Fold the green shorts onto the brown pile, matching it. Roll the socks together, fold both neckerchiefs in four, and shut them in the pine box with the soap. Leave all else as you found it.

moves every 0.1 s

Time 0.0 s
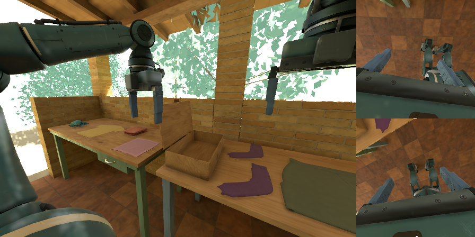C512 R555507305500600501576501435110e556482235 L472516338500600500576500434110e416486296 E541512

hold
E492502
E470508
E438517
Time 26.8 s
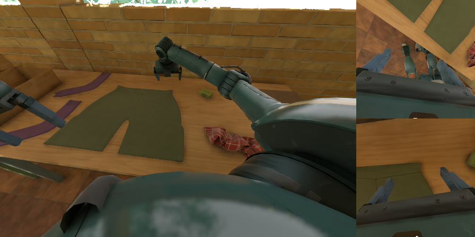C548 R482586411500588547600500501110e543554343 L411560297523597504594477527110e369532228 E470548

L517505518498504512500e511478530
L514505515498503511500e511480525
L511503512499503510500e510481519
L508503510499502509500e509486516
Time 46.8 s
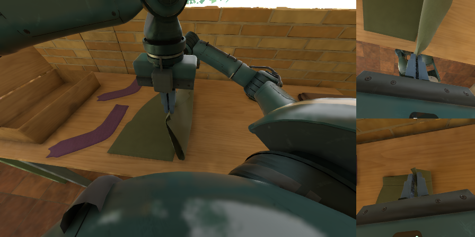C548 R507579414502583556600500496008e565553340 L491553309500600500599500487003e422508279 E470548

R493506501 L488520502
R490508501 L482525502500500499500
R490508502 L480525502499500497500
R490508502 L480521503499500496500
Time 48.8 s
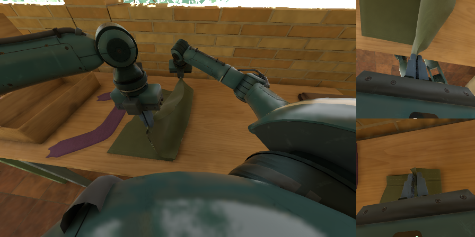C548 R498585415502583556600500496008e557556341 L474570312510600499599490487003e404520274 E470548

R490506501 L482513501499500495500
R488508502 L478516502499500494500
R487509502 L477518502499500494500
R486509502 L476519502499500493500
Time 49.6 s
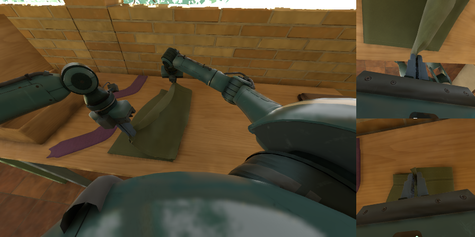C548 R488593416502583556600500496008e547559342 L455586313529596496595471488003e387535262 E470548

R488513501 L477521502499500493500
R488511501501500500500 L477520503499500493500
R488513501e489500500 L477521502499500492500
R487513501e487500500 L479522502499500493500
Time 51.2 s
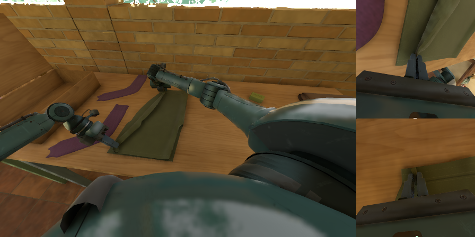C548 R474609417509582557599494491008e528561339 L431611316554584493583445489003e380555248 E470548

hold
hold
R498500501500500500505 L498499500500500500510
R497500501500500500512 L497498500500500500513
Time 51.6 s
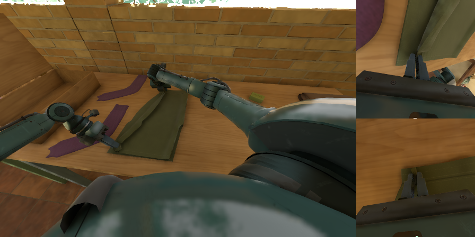C548 R473609417509582557599494492012e527561339 L431611316554584493583445489009e380555248 E470548

R496500501 L496497501
R496500500500500500510 L496497501500500500508
R496500500 L496498501
R496500501500500500511 L496498501500500500508
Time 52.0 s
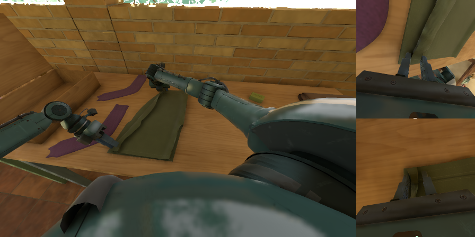C548 R472609417510582557599494491030e525561339 L429610316554584493583445489024e380555248 E470548

R496500501 L496498501
R497500500 L496498500
R498500500 L497499500
L499499500
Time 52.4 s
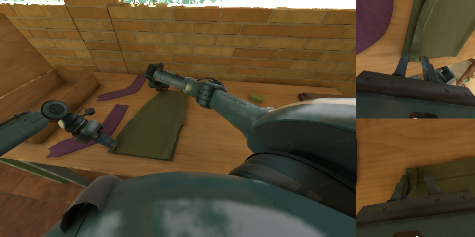C548 R471609418510582557599494492040e524560339 L428609316554584493583445489032e380554248 E470548

hold
hold
hold
L499501500500500503500
R499501500 L498502500501500506500
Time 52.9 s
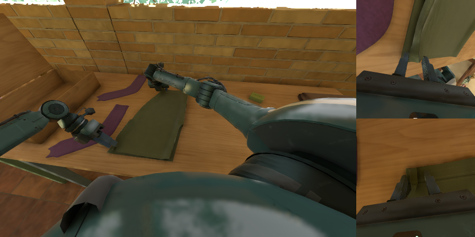C548 R471609418509582557599494492040e524560339 L428609316553585493584447489032e380554248 E470548

R497502500500499501500 L497504501502500509500
R494501501 L495505501502500512500
R492501501500499501500 L493505501502500515500e500487505
R488501502500499502500 L489504502502500516500e500486505
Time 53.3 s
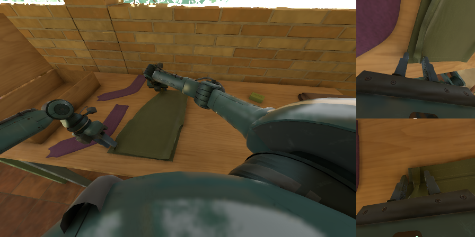C548 R468610418508582557600496493040e522560338 L426611317538593495592462488032e379550249 E470548

R484501502500499503500 L482503503502500517500e500487504
R481501503500499502500 L475502503502500517500e500488504
R482499502500498502500 L472499503502500516500
R487496500500498502500 L473495503502500514500
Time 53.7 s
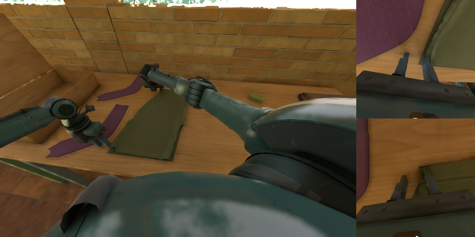C548 R461610419504582557600499495040e513558336 L416612318514599498598486487032e379545251 E470548

R493488496499499502500 L478484503501500510500
R497480491498500501500 L484473501501500507500
R499475489497499500500 L491467500501500505500
R500475490496498499500 L495467499500500504500
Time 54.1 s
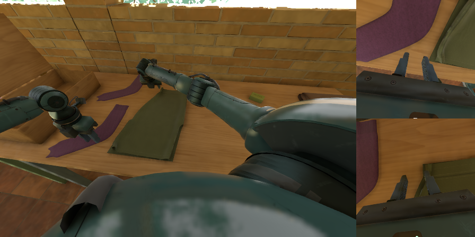C548 R459603416502584555600500496040e516556337 L409602319502600500599498487032e378539250 E470548

R504477491494497499500e503495504 L498469499e499482499
R508479490493496500500e515493507 L500470498
R513479489493495500500e523491510 L501471497
R518479489493495499500 L502472497
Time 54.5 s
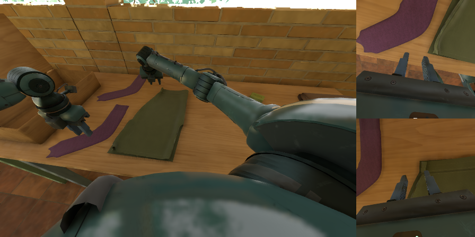C548 R462593412499588547600500502040e522553340 L408589318500600500599500487032e378532249 E470548

R521478489493495500500 L502472498
R523479489493495500500 L502473497
R524481491494496500500 L503476497
R523483492494496500500 L504479498
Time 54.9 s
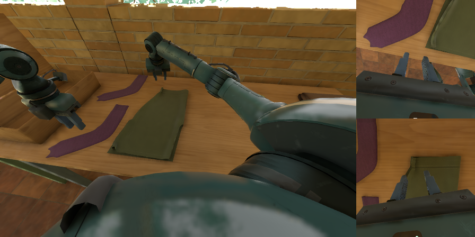C548 R472584407496592539600500509040e533552343 L409578316500600500599500487032e377528248 E470548

R519487494495497499500 L503484498e501489499
R513491496497498499500 L503489498
R506495498 L501495499
R502498499
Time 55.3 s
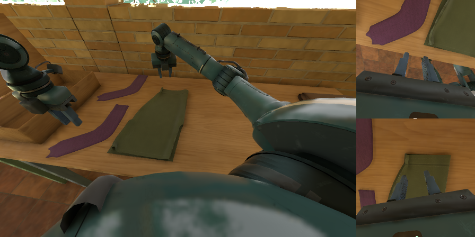C548 R478579405496594534599500513040e538550344 L410573316500600500599500487032e378524248 E470548

hold
hold
B501501501
B506506504
B514514509
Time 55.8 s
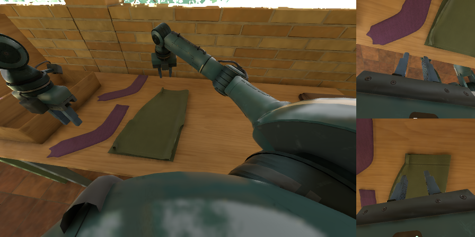C548 R478579405496594534599500513040e537550344 L410572316500600500599500487032e377524249 E470548

B521521513
B527527517
B531531519
B533534521
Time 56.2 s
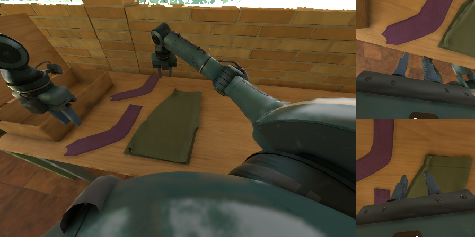C548 R478579405496594534599500513040e538550344 L410573316500600500599500487032e378524248 E470548

B534535521
B533533521
R500500500 B530530519
B525526516
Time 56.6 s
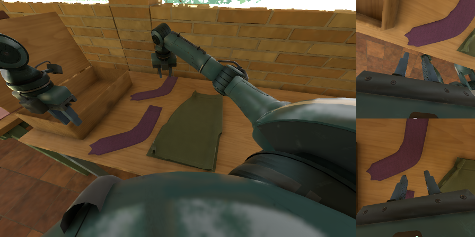C548 R478579405496594534599500513040e538550344 L410573316500600500599500487032e378524248 E470548

B519520513
B513513509
B506506504
hold
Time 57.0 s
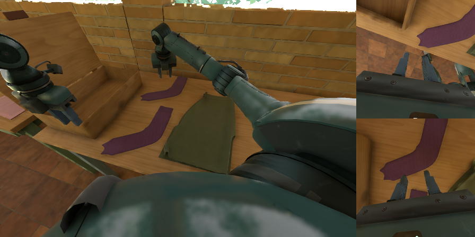C548 R478579405496594534599499513040e538550344 L410573316500600500599500487032e378524248 E470548

hold
hold
hold
hold
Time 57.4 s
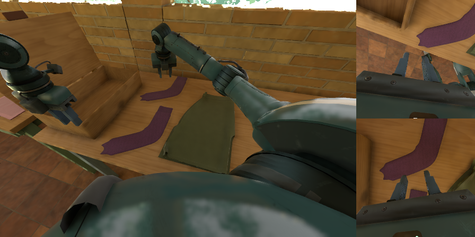C548 R478579405496594534599500513040e538550344 L410573316500600500599500487032e378524248 E470548

hold
R509500499499498500500
R519500499498496500503
R531501499498494500500
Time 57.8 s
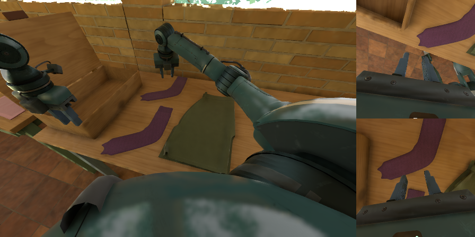C548 R482579405495594533599500516043e542551344 L410573316500600500599500487032e378524248 E470548

R539502498497491499500
R547503497495489499500
R551504497494488499500
R550505497495488499500
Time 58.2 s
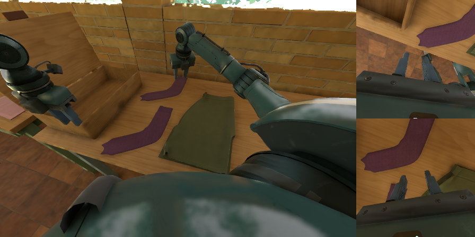C548 R501580404491596526595500531043e558553342 L410573316500600500599500487032e378524248 E470548

R548506497495487499504
R545507498495487499500
R542507498495488499505
R538507498495488499500
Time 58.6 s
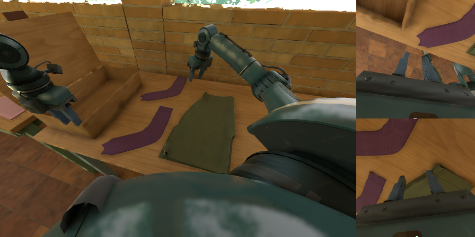C548 R520583403488598518588502548049e572552338 L410573316500600500599500487032e378524248 E470548

R535508499494487499500
R530508500495487499500
R526508500495487499500
R523509500496486498500
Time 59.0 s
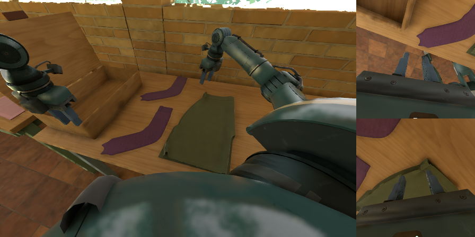C548 R534586403487599508577505564049e577552336 L410573316500600500599500487032e378524248 E470548

R522511500496485497504
R521513500496485497500
R520514500497485498504
R518515500497484498500
